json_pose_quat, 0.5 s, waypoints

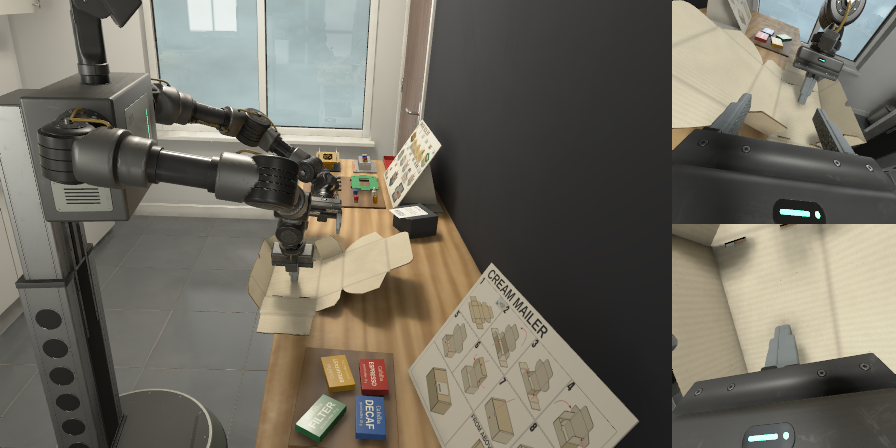R 501 6 17, 6 37 -93, 99 -16 0, 0. L 589 148 105, -13 -95 -27, -99 11 8, 87. Base. Camera 448 -1234 746, 12 90 -41, 99 -11 4
{"right": {"position": [0.501, 0.006, 0.017], "rotation": [0.124, -0.747, -0.637, -0.145], "gripper": 0.000}, "left": {"position": [0.589, 0.148, 0.105], "rotation": [0.468, 0.550, -0.579, 0.379], "gripper": 0.087}, "base": [0.000, 0.000, 0.000]}

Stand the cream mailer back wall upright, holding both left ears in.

{"right": {"position": [0.500, 0.006, 0.007], "rotation": [0.124, -0.747, -0.637, -0.143]}, "left": {"position": [0.601, 0.120, 0.091], "rotation": [0.551, 0.572, -0.520, 0.315], "gripper": 0.110}}
